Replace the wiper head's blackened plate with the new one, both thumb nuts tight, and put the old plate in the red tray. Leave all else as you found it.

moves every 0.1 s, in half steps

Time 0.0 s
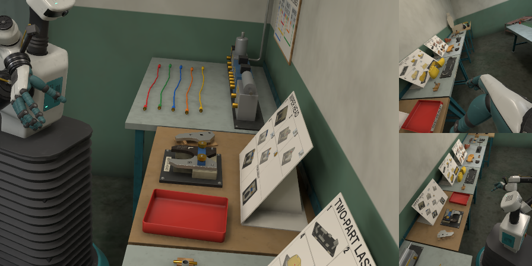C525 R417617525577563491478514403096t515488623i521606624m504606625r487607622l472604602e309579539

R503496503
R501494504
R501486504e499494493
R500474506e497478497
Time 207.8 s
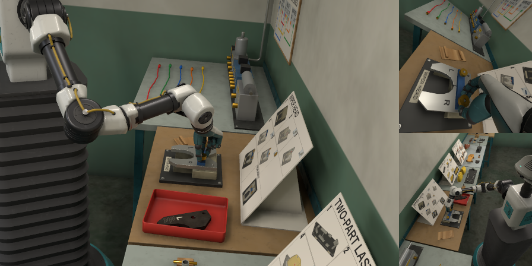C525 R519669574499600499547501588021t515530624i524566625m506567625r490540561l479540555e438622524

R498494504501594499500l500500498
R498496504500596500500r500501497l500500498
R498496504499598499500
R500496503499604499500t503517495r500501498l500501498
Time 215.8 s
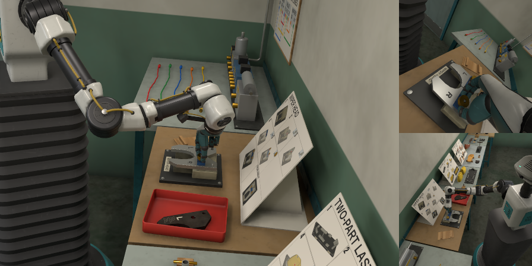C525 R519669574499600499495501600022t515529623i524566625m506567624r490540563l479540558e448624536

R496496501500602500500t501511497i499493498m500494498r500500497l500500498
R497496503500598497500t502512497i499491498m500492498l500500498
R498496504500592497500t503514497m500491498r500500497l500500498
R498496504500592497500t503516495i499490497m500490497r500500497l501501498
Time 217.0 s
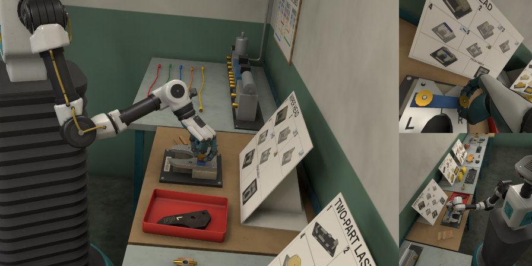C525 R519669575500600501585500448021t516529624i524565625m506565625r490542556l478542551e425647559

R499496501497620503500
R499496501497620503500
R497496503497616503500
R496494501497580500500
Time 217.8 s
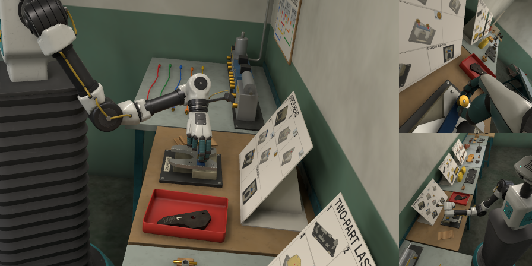C525 R519669575500600499513499401021t516528624i524564625m506565625r490542556l478542551e440642582

R497496500500488500500t500506499i499497499m500497499
R497496500501450501500t500499500i500501500m500501500
R497496500501410501500t499497500i500503500m500503500
R497496500501386499500t499496500i500505500m500505500
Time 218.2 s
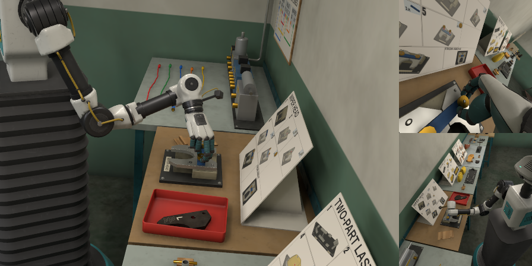C525 R519669575499600500552500415026t517525624i524567625m506567625r490542556l478542551e435645577

R497496500501384499500t498494500i500507500m500506500r500500503l500499503
R499496501501382499500r500499504
R497496503501382499500t499497500r500498507l501498506
R498496504501380499500l500499503
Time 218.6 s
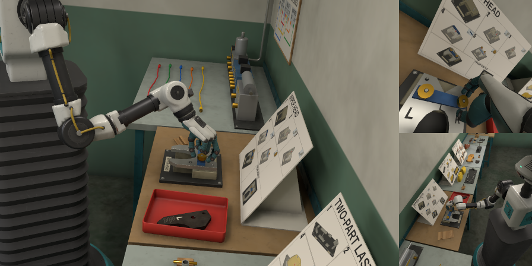C525 R519669574499600499598501480037t515521624i524573625m506572625r490541561l478540555e425646555

R498496504501382499500r500500504
R498496504503388500500r500500502l500500502
R497496503503394500500r500500502
R498496504503400500500m500501500r500500502
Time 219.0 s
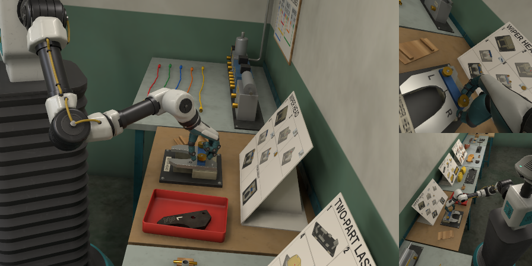C525 R519669574499600499588501547037t515520624i524573625m506572625r490541564l478540557e427631527

R498496504503406500500r500500502l501500502
R500494503503408500500
R501496501503408500500
R501496501501408501500t500501500i500499500
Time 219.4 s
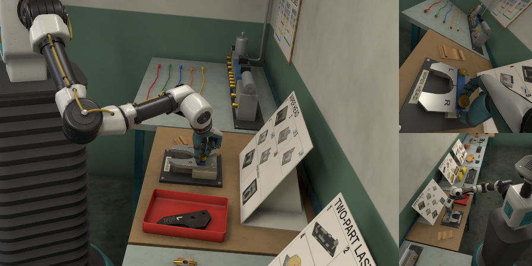C525 R519669574500600499534501594037t515520624i524573625m506573625r490541566l479540559e437623523

R500496503501400501500t500512500i500488500m500489500
R498496504501394501500
R500494506501412501500t500510500i500494500m500490500
R497494503501450501500t500499500i500497499m500499500
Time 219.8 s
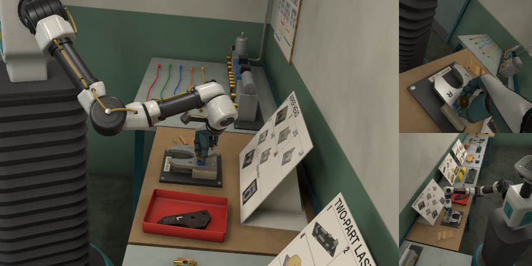C525 R519669575500600500476500597023t516527625i524565626m506566626r490541566l479540559e451625539

R497496500500506500500t500508497i499495498m500498498r500500499l500500499
R496496498500562500500t500517495i499491498m500495497r500500497l500500497
R496496498497596500500t500519494i498491498m500493497
R497496500500602500500t501515496i498492498m500493498r500500497
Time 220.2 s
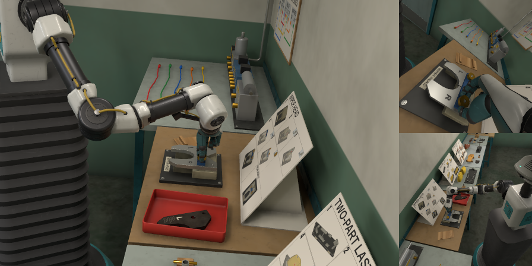C525 R519669574499600499514501599021t514529624i524565626m507567625r490540564l478540557e444624531

R499496501500600500500t502515496i498490497m499491497r500500497l501501498
R499496501500596497500t503517495l501501498
R500496503500592497500t503518494i498489496m499489496r500500497l501501498
R499496501500592497500m500490496r500500497l500500498
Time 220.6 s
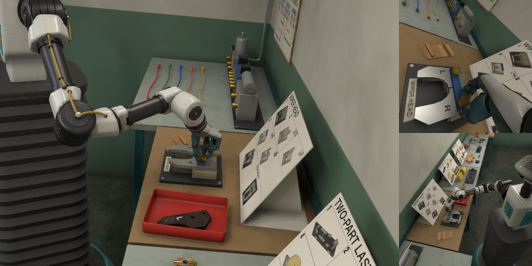C525 R519669575499600500572500570021t514529624i524564626m505566625r490541561l479541554e432624522

R499496501499598499500l500500498
R499496501499604499500r500501497l500500498
R500496503499608499500
R499496501497612500500
